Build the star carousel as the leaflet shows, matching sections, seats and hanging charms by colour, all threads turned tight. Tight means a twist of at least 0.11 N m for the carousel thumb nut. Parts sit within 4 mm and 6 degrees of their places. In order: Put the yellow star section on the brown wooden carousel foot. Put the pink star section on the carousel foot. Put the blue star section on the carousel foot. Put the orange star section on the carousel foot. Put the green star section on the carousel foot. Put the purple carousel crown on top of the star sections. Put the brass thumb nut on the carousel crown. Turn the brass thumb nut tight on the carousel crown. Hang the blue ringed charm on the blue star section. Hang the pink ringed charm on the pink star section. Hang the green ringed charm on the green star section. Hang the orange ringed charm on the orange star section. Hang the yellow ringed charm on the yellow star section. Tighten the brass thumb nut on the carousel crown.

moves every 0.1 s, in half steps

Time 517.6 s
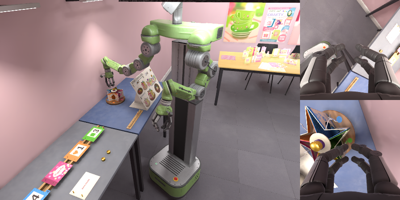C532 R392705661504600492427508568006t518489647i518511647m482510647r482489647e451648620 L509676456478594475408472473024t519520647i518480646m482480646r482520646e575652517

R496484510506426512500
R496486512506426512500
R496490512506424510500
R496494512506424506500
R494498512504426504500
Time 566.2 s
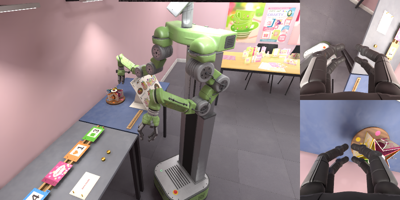C532 R420700665488599504487503401005t518490647i518510647m482511647r482489647e479647606 L488676438472594484404472504024t519520647i518480646m482480646r482520646e570652475

R504500501491574503500
R504502501490574501500
R504502501490574501500
R506504498489574500500
R506504498489574500500
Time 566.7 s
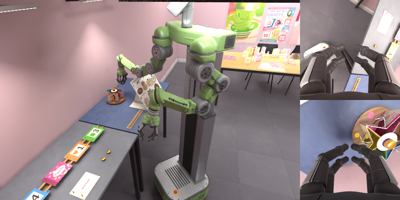C532 R421701665490599503429495430005t518490647i518510647m482511647r482489647e479647606 L488676438472594484404472504024t519520647i518480646m482480646r482520646e570652475

R506504498489572500500
R506506498489572500500
R506506498489574500500
R506508498489574498500
R506510498489574498500
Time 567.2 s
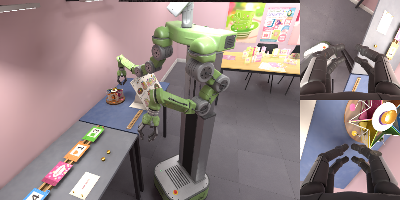C532 R422703665492600499401492489005t518490647i518510647m482511647r482489647e478646608 L488676438472594484404472504024t519520647i518480646m482480646r482520646e570652475

R503510497490574497500
R503512497490574495500
R505512496490572495500
R505516496490566495500
R505522496492556494500
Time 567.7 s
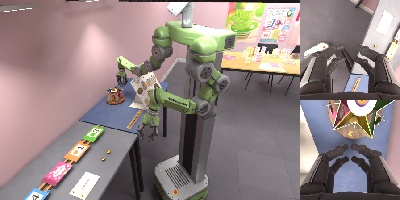C532 R422707664494600494414498551005t518490647i518510647m482511647r482489647e477645610 L488676438472594484404472504024t519520647i518480646m482480646r482520646e570652475

R501532497495536498500
R501544497497518499500
R503546497500506500500
R501536497
R501520496
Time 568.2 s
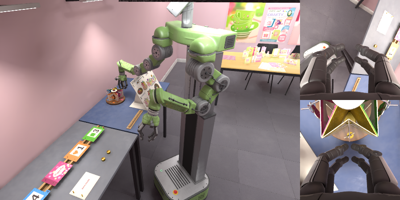C532 R422717664495600493424501565005t518490647i518510647m482511647r482489647e476645611 L488676439472594484404472504024t519520647i518480646m482480646r482520646e570652475

R501506497
hold
hold
R497498492t500505500i500495500m500495500r500505500
R490498484
R488498483t500505500i500495500m500495500r500505500
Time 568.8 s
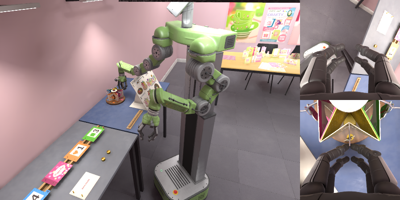C532 R421718662494600493424500565000t518493647i518508647m482508647r482492647e476645610 L488676439472594484404472504024t519520647i518480646m482480646r482520646e570652475

R491496486t500502499i500498499m500498499r500503499
R493498487t500506498i500492497m500492497r500508497
R494498489t500505498i500493497m500494497r500506497
R497498492m500494498
Rm500495498
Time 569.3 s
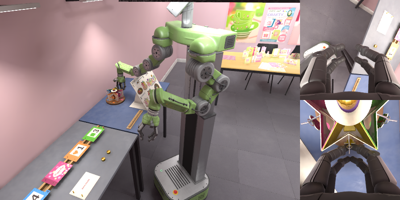C532 R418718660494600493424500565000t518494647i518507647m482506646r482494646e474645608 L488676438472594484404472504024t519520647i518480646m482480646r482520646e570652475

R504498501t500505498i500492497m500493497r500507497
R508496504t500506497i500490496m500491496r500509496
R508496506
R511498507i500491496
R515498512
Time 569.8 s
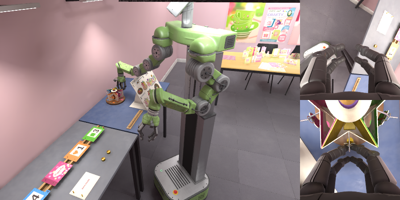C532 R419718661494600493424500565000t518495647i518506647m482506646r482494646e475645609 L488676438472594484404472504024t519520647i518480646m482480646r482520646e570652475

R518498515
R513498512
hold
hold
hold
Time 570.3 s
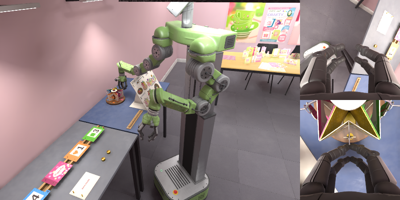C532 R421718663494600493424500565000t518495647i518506647m482506646r482494646e476645610 L488676439472594484404472504024t519520647i518480646m482480646r482520646e570652475

R491460529516480509500t500503498i500494497m500495497r500506497
R480422558531460516500t500494499i500504499m500505499r500496499
R472400557538446518500t500484500i500515500m500516500r500485500
R467404531536440512500t500481501i500519501m500519501r500481501
R459412491531434504500t500486501i500516501r500484501
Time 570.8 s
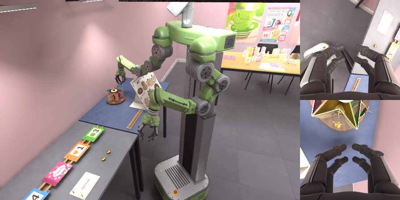C532 R415701674482598512408479533019t518481647i518516647m482517646r482484646e477647608 L488676439472594483404472504024t519520647i518480646m482480646r482520646e570652475

R452424456521432494500
R453450423509434484500m500503500
R458476407499440479500i500501500m500500499r500499500
R468504412489450476500m500499500
R479520429487462477500
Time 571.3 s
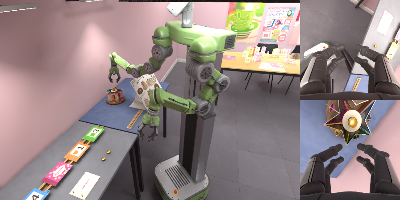C532 R404691656487599510403490478034t518475647i518525647m482525646r482475647e470644602 L488676438472594484404472504024t519520647i518480646m482480646r482520646e570652475

R486528443486470478500
R491530452487474481500
R496516470492484488500
hold
hold
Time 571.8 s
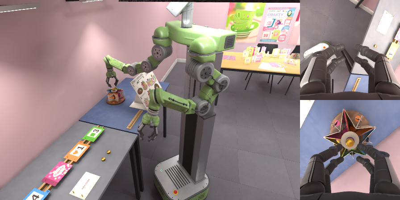C532 R402696646500600500408500461034t518475647i518525647m482524647r482475647e464639601 L488676439472594484404472504024t519520647i518480646m482480646r482520646e570652475

R504498501498500501500
R504498501
hold
hold
hold
Rt500498501i500502501m500503501r500498501
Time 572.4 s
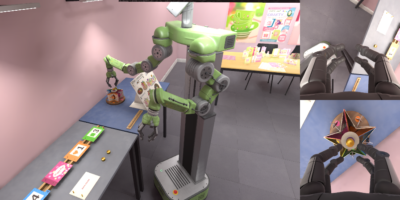C532 R402697646500600499408500461034t518475647i518525647m482524647r482475647e464639601 L488676439472594484404472504024t519520647i518480646m482480646r482520646e570652475

Rt500486503i500514503m500514503r500486503
Rt500471504i500531504m500532504r500469504
Rt500462501i500542500m500543500r500458500
Rt500466497i500537496m500537496r500463496
Rt500478495m500523495r500477495
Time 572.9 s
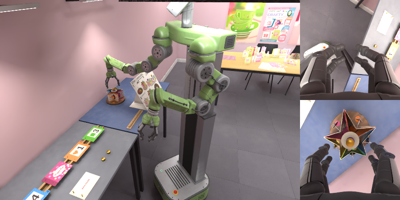C532 R402697646500600499408500461110t518437650i518564650m482564650r482436649e464639601 L488676438472594484404472504024t519520647i518480646m482480646r482520646e570652475

Rt500489497i500510497m500510497
Rr500496499
hold
hold
Rt500511500i500494500m500494500r500507500
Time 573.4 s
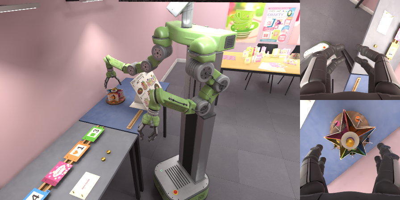C532 R402697646500600499408500461126t518426647i518574647m482574646r482426646e464639601 L488676438472594484404472504024t519520647i518480646m482480646r482520646e570652475

R502500499t500512500i500489500m500488500r500513500
Rt500511499i500489500m500488500r500512500
R503500497t500507500i500489500m500489500r500511500
R503500497t500506500i500489500m500489500r500512500
Rt500505500i500489500m500489500r500512500
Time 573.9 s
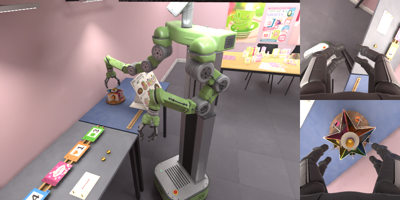C532 R402697646500600499408500461101t518441647i518558647m482558647r482442647e464639601 L488676438472594484404472504024t519520647i518480646m482480646r482520646e570652475

R502500499t500505500i500489500m500489500r500512500
Rt500506499i500489499m500489498r500512496
R502500499t500507500i500489495m500488494r500512492
R502500499t500508500i500488491m500488490r500513487
Rt500509498i500487485m500487486r500512487
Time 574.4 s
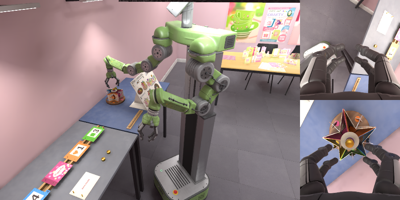C532 R402698646500600499408500461073t518451647i518540643m482539642r482462639e464639601 L488676438472594484404472504024t519520647i518480646m482480646r482520646e570652475

R504500499t500509495i500489488m500489489r500511491
Rt500509491i500490492m500490493r500509496
R504500499t500509489i500497498m500497498r500502499
R502500499t500511488i500496499m500496499r500503499
Rt500510492i500496500m500497500r500502500
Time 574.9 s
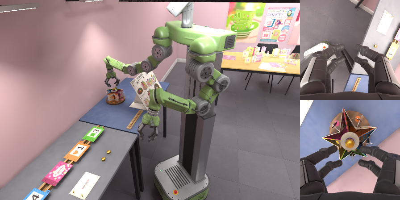C532 R402699646500600499408500461046t518466635i518528631m482527631r482473631e464639601 L488676438472594484404472504024t519520647i518480646m482480646r482520646e570652475

R502500499t500508496
Rt500502502i500499500m500499500r500501500
R504500499t500496503i500496498m500495498r500505498
R504500499t500502500i500499500m500499500r500501500
R504502499t500504498
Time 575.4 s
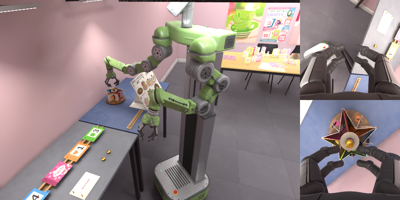C532 R401699646500600499408500461037t518471633i518523630m482523630r482478630e464639601 L488676438472594484404472504024t519520647i518480646m482480646r482520646e570652475

Ri500501501m500502501r500498501
R502502499
R502502499
R502502499
R504502499
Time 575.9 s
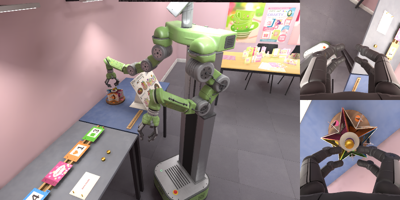C532 R401700646500600499408500461032t518476631i518524631m482524631r482476631e464639601 L488676438472594484404472504024t519520647i518480646m482480646r482520646e570652475

R504506499
R504510499
R502516499
R502522499
R504524499
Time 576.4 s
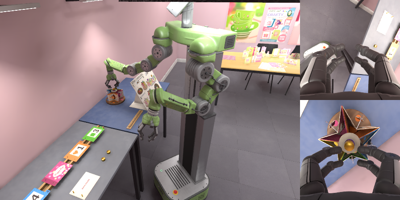C532 R401704646500600499408500461032t518476631i518524631m482524631r482476631e464640601 L488676438472594484404472504024t519520647i518480646m482480646r482520646e570652475

R504520499
R504512499503500501500
hold
hold
hold
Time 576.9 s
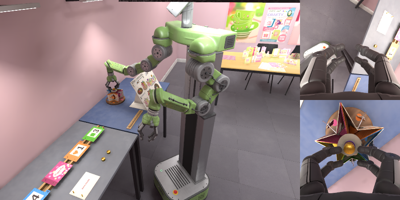C532 R401707646500600500408500461032t518476631i518524631m482524631r482476631e464641601 L488676438472594484404472504024t519520647i518480646m482480646r482520646e570652475

Rt500503500i500497500m500497500r500503500
Rt500505500i500495500m500495500r500505500
Ri500495500
Rt500503500i500495500m500495500r500505500
Rt500502500i500495500m500495500r500505500
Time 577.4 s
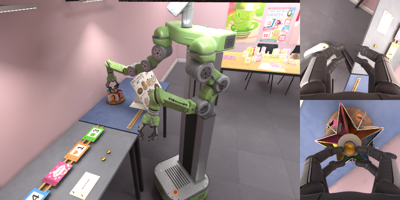C532 R401707646500600500408500461022t518480631i518519631m482519631r482481631e464641601 L488676439472594484404472504024t519520647i518480646m482480646r482520646e570652475

Rt500498500i500495500m500495500r500505500
Ri500499500m500495500r500505500
Rm500495500r500505500
Rm500495500r500505500
Rm500495500r500505500
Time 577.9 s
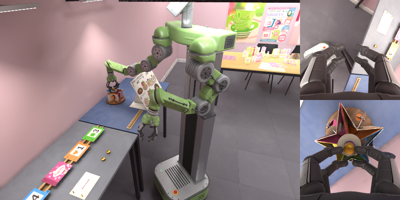C532 R401707646500600500408500461023t518478631i518517631m482512631r482488631e464641601 L488676438472594484404472504024t519520647i518480646m482480646r482520646e570652475

R504498499m500495500r500505500
Rm500495500r500505500
Rm500495500r500505500
Rt500505498i500496498m500498498r500502498
Rt500509497i500490495m500493495r500507495
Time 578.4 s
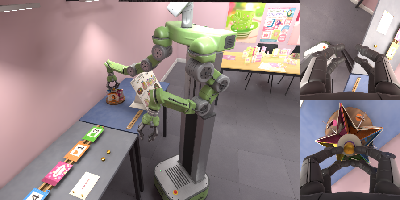C532 R401707646500600500408500461021t518480630i518517631m482507630r482493630e464641601 L488676438472594484404472504024t519520647i518480646m482480646r482520646e570652475

Rt500513494i500484491m500487490r500512490
Rt500512495i500484491m500486491r500514491
Rt500512494i500483491m500485491r500515491
Ri500482491
hold
Ri500482490
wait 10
R504498501500514500500
R506498500500528500500
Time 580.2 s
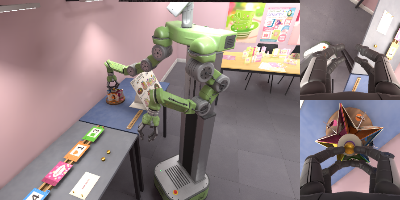C532 R402707646500600500407500464017t518483630i518516631m482506630r482494630e464641601 L488676438472594484404472504024t519520647i518480646m482480646r482520646e570652475

R509498501500536500500
R509500501500536500500
R509500501500538500500
R509500501500538500500
R508500499500538500500
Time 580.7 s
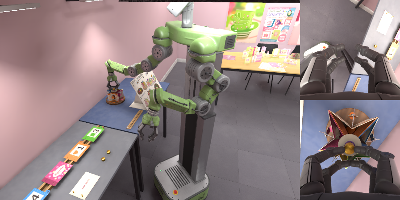C532 R403707646500600500400500495018t518482631i518516631m482506630r482494630e465642601 L488676438472594484404472504024t519520647i518480646m482480646r482520646e570652475

R508500499501536502500
R508500499501538502500
R509500501500536500500
R507500502500524500500
hold
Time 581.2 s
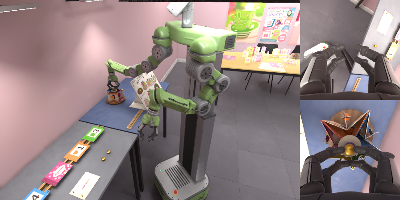C532 R404707646500600500403500523018t518482631i518517631m482506630r482494630e466643600 L488676438472594484404472504024t519520647i518480646m482480646r482520646e570652475

hold
R502498499500500500500
hold
hold
hold
R502498499500500500500
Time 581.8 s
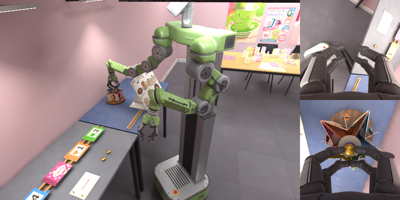C532 R404707646500600500403500523018t518482631i518516631m482506630r482494630e466643600 L488676438472594484404472504024t519520647i518480646m482480646r482520646e570652475

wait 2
Rm500486490r500514490
Ri500482490m500487491r500513491
R504498501t500506497i500491496m500494496r500506496
R505500502502502499500t500499500i500499500m500501500r500499500
R505500502502504499500i500501500m500503500r500497500
Rt500498500i500502500m500504500r500496500
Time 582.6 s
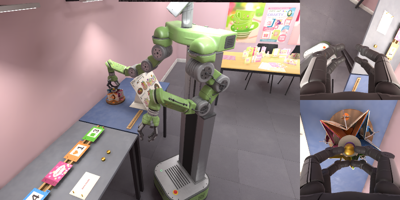C532 R404707646500600500403500524020t518481631i518517631m482508630r482492630e466643600 L488676438472594484404472504024t519520647i518480646m482480646r482520646e570652475

Rt500497500i500503500m500504500r500496500
Rt500496500i500504500m500504500r500496500
Rt500493500i500510500m500513501r500487501
Rt500490500i500513500m500518501r500482501
Rt500490501m500518501r500482501
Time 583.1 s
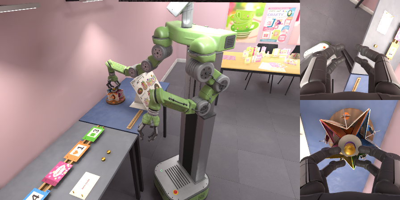C532 R404707647500600500403500524040t518472631i518528632m482522631r482478631e466643600 L488676439472594484404472504024t519520647i518480646m482480646r482520646e570652475

Rt500495501i500505499r500488500
Rt500499501m500505500r500495500
Rt500502499i500499499
hold
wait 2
R504496499
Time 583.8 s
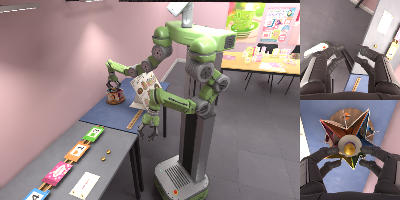C532 R404707647500600500403500524044t518470631i518530630m482530631r482470631e466643600 L488676439472594484404472504024t519520647i518480646m482480646r482520646e570652475

R504492499
R502490499
R502484499
R504476499
R503462497
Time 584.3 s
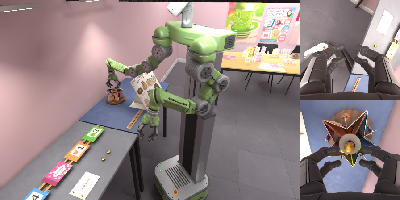C532 R404704647500600500403500524044t518470631i518530630m482530631r482470631e466643600 L488676438472594484404472504024t519520647i518480646m482480646r482520646e570652475

R505450496501500502500
R518440485506500511500
R544444467514504521500
R562448452518504527500
R568448448522500531500
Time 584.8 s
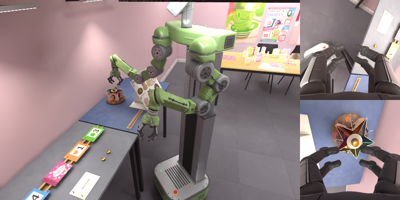C532 R412690640484598511405482525044t518470631i518530630m482530631r482470631e477654592 L488676439472594483404472504024t519520647i518480646m482480646r482520646e570652475

R567450450523498528500
R560456459518498521500
R543464472514498514500
R523482487
R508496497
